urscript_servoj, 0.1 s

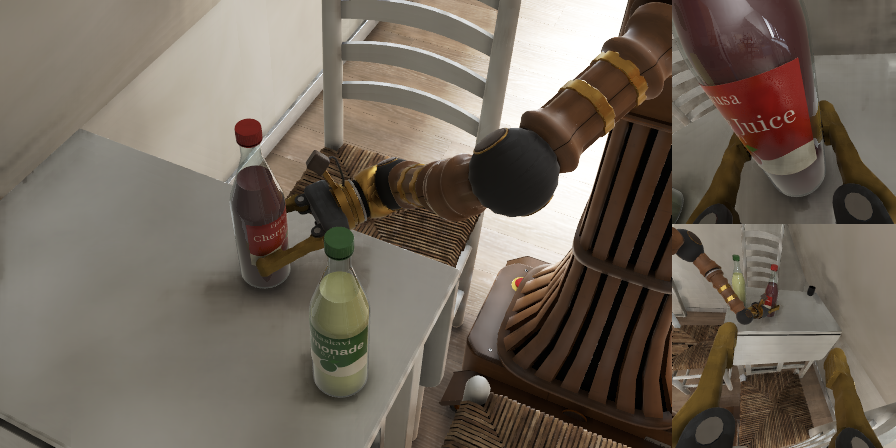R joints 128 37 51 125 89 -8 22, 418 30 1143, 22 92 -33, 96 -26 -7, 100. L joints 55 65 79 95 163 -84 -50, 484 556 853, 64 75 -16, 76 -65 0, 72. Torso joints 424. Camera 49 1150 1684, 32 -60 -74, -89 -46 -1
servoj([2.2399, 0.6374, 0.8880, 2.1797, 1.5576, -0.1467, 0.3808]) # right
rq_move(0) # right
servoj([0.9585, 1.1372, 1.3750, 1.6615, 2.8445, -1.4678, -0.8641]) # left
rq_move(71) # left
set_torso([0.424])

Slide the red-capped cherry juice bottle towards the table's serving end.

servoj([2.2352, 0.6424, 0.8896, 2.1817, 1.5664, -0.1458, 0.3665]) # right
servoj([0.7221, 1.1267, 1.7276, 1.6000, 2.8860, -1.5568, -0.9633]) # left
rq_move(96) # left
set_torso([0.425])
